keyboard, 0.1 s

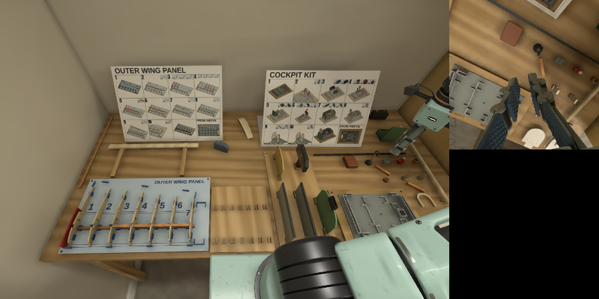R 562 522 425, -2 100 -1, 72 2 70, 18. Base. Head -1 52. Camera 1536, 0 78 62, 100 0 0

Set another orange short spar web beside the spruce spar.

> d14 f7 w3 e1
